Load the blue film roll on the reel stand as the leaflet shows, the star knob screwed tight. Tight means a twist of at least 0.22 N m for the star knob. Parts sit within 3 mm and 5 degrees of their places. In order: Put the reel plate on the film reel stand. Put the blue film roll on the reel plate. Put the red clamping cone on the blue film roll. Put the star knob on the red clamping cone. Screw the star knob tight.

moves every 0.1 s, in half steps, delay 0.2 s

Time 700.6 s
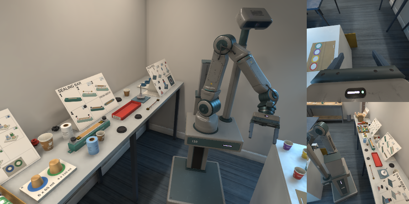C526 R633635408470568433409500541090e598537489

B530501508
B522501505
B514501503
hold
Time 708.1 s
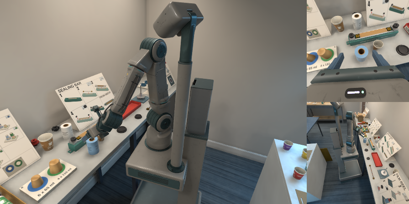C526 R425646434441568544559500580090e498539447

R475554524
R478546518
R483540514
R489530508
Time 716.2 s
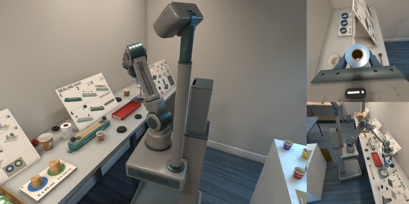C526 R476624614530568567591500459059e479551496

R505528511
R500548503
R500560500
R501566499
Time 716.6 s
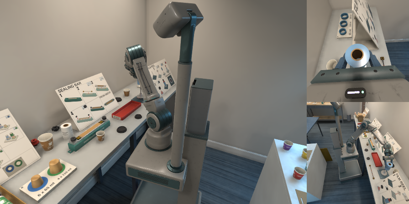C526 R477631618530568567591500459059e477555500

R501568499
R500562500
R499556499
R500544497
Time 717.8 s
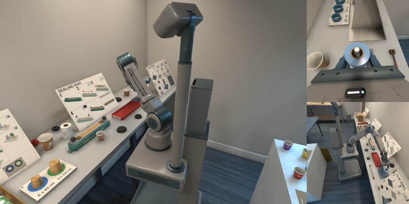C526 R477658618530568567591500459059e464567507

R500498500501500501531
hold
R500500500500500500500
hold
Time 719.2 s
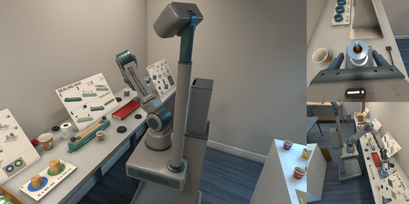C526 R473651609529568568592500461090e465559496

R455476427494476494500
R453482426493470496500
R449486424492466494500
R448490425492466494460
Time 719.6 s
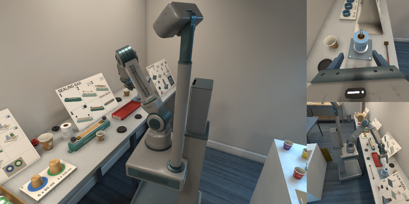C526 R464645594520569570597496476090e470550482

R446492427492466494460
R445492428492464494460
R443492430493464493486
R442494431493466493500
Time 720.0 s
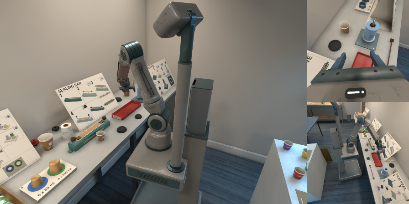C526 R452642577505572569600490503050e480544474

R441496432492466494500
R440496435492464494500
R440494435492464494500
R440496435490464493500
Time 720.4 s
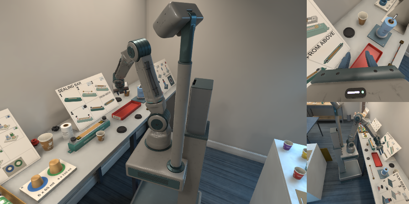C526 R439641562491576565595486530046e488541470

R442496434490464493500
R441496432492464494500
R442496431492466494500
R443496432492466494500
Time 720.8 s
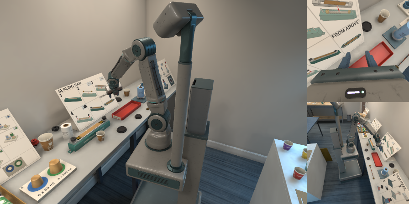C526 R426640547479580555582484555046e493540468

R443494430492464494500
R445494428492464494500
R445496428492464494500
R446496430492466494500
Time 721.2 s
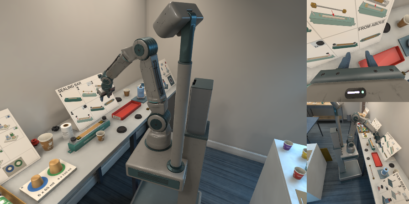C526 R414638532470585544564484575046e494539467

R457496441494472494500
R467498454496476496500
R470498460494480497500
R470498460494480497500
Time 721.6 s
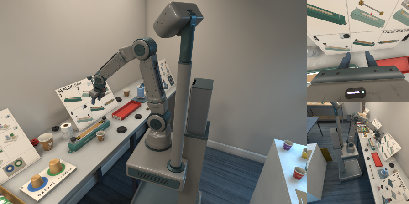C526 R404637518465588532544485589046e492540467

R471498458496480496500
R473498460496480496500
R470498457494480497500
R460496447494476497500e493510554
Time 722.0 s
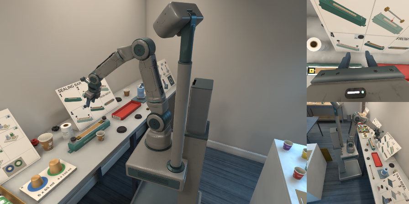C526 R397637509463590524530487595046e491540471

R449496432494470494500e483518563
R442496425492466494500e470524562
R438498421492468494500e458528557
R432498421493470496500e445534553
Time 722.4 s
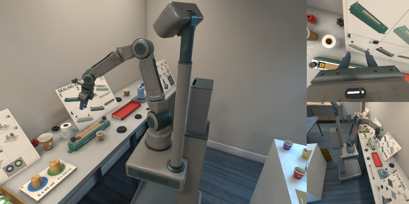C526 R388636496463592513510490599046e487544483

R428498422493472496500e435540545
R427500424496474496500e427546537
R425502425496476496500e420552530
R424506429494480497500e416556520
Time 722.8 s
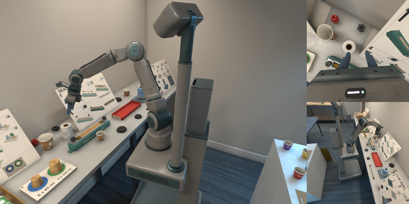C526 R373636479465594500488495599046e473552493

R425510436496484499500e418560510
R425516445497488500500e419562500
R425522453497490500500e421562490
R429528463e428560483
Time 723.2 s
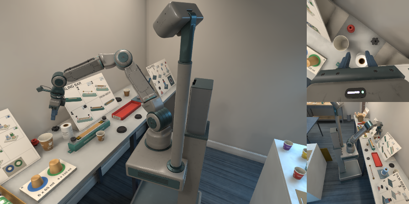C526 R357637465469595493474499597046e455566495

R434534472e435558479
R441538479e445552478
R451540483e454548481
R463536488e465540487
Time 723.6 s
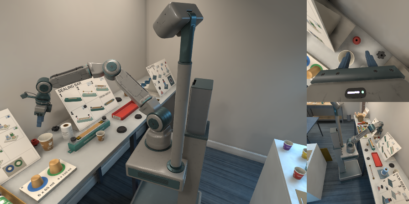C526 R340645456469595491471500596046e441578491

R475530491e476530492
R485522495
R490516498
R494508500
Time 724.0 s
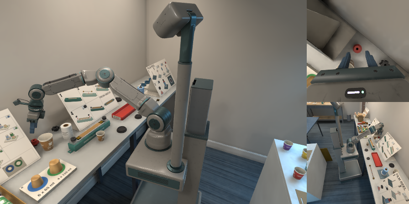C526 R334652454469595491471500596046e435586489

hold
hold
hold
hold
hold
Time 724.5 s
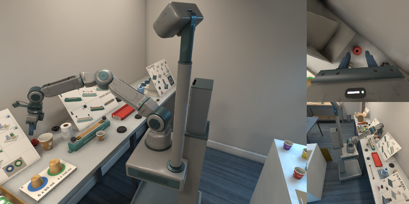C526 R333653454469595491471500596046e434586488

hold
R500506500
R499516499
R497528497
R497538497
R497542494
R497540494
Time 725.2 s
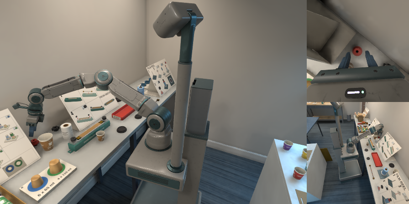C526 R333658454469595491471500596046e433589488

R497536497
R499532499
R499522499
R501512499500498500500
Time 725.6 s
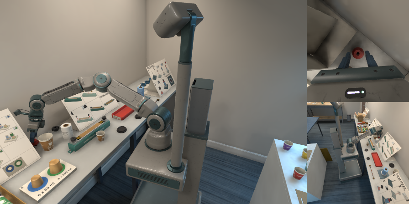C526 R332666453469595491471500596046e431592488

R501506501
hold
hold
R500500500500500500460
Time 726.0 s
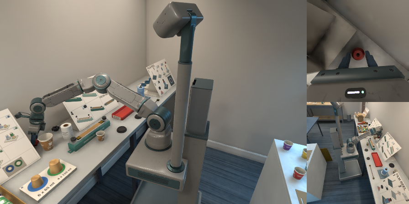C526 R332669453469595491470500595046e431593488

R500500500500500500460
R500500500500500500460
R500498500500500500490
R500498500500500500490
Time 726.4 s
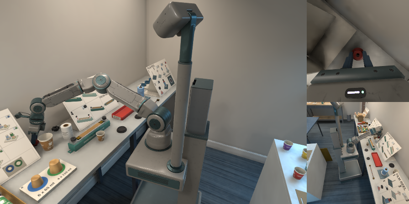C526 R332669453469595491470500595026e431593488

R501500499500500500490
hold
R500500500
hold
hold
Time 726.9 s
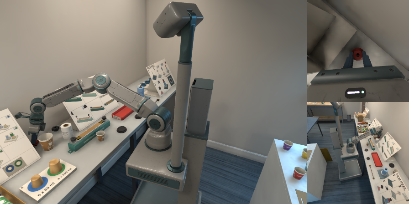C526 R332669453469595491470500595026e431593488

hold
R500494500
R501488501
R503480503
R504472504
R507458510
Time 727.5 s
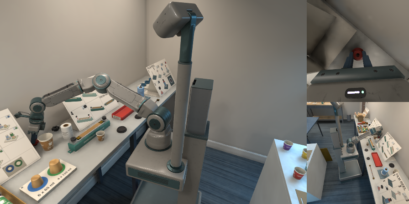C526 R332668453469595491470500595026e431592488

R512448513
R522440517
R531434520500502500500
R545434529500504500500
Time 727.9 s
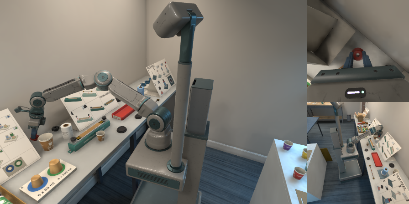C526 R334658455469595491470500595026e436585490

R554438536499508499500e556448532
R567446544499514499500e566444534
R575454550501518499500
R581462555501524499500
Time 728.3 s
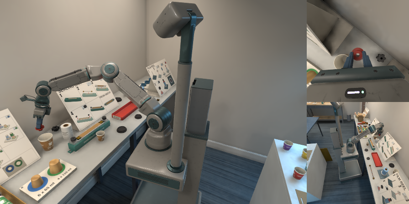C526 R347643463468594492476500597026e448573496

R585470560499528499500
R586474564499530499500
R586474564500532500500
R586476564501532499500
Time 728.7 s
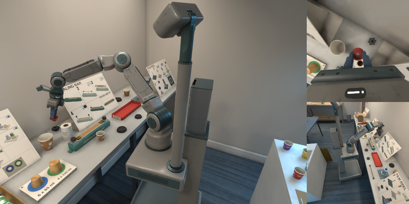C526 R363636474467594498493500600026e467559499

R585476565500532497500
R581478570499532499500
R576482574500532500500
R569486581501532499500
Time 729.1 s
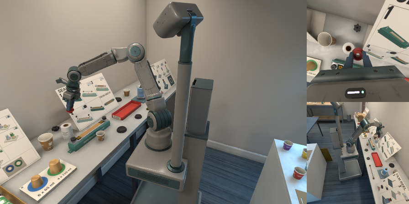C526 R381631489468595506517500598026e486548494

R562490585500532497500
R556494590500532500500
R555496594500532500500
R555498594500532500500
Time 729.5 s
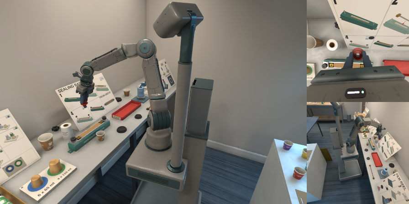C526 R396628507470595513541500591026e497544489

R556500596501532499500
R560500592501530499500
R563498589500528500500
R569498586500528500500
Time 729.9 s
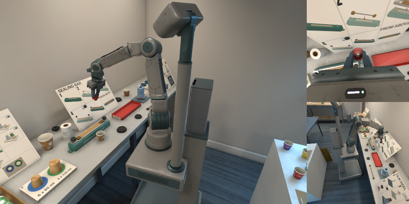C526 R410628530475595520563500577026e502543488

R572500583500530500500
R575500578501530499500
R579500574501530499500e521498502
R583500570501530499500
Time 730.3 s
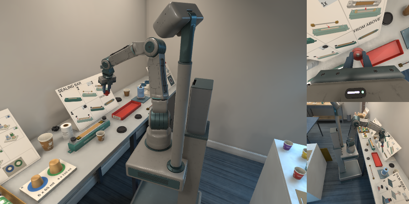C526 R423628546479595524577501564026e506542488

R586500570500530500500
R583498570500532500500
R582498571501532499500
R578500575501532499500
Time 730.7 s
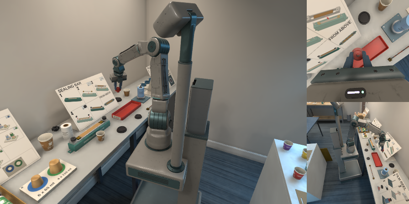C526 R442628562485595529590500544026e511542488

R572500581500534500500
R566500586500534500500
R562500590501532499500
R553500587501530499500
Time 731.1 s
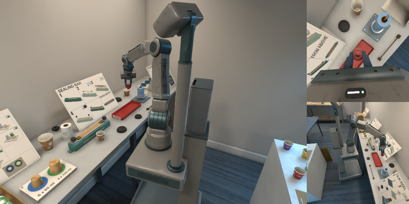C526 R458628579493595531598500520026e513545496

R549500583500528500500
R541500569500522500500
R533500554503518500500
R522498537503512500500
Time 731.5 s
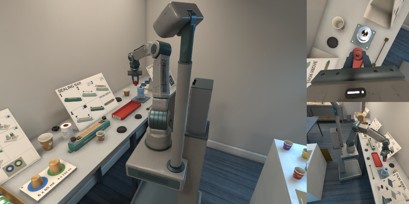C526 R471628600501595531600500497026e514551507

R514498523501508499500
R507500510
hold
hold
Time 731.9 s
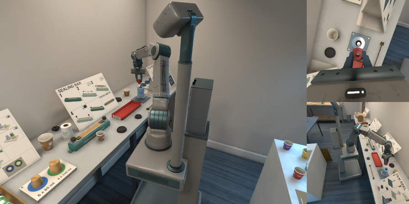C526 R475628605504595532600500490026e514553511

hold
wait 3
R501500510
R502500520
R504502533
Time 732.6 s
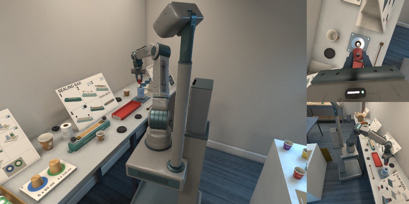C526 R475628605504595532600500490026e514553511

R506504538e506526535
R506506533e506524530
R505510520e501514518
R500516508
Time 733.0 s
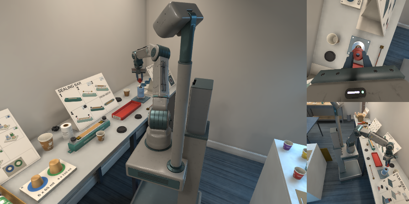C526 R476628613504595532600499490026e515558517

R500524503
R500532500
R499536499
R500538500
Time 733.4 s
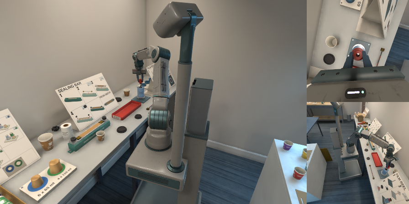C526 R476633614504595532600500490026e514559519

R500536500
R500532500
R499528501
R500518500
